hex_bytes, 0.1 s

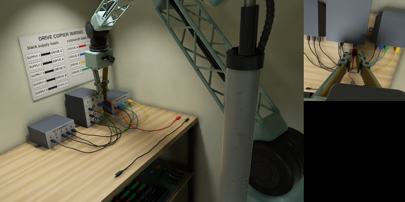R -280 452 1246, -5 100 4, 58 0 82, 16. Base. Camera 613, -2 37 93, 100 5 0

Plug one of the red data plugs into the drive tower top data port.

83E801805800800800FFE800800800
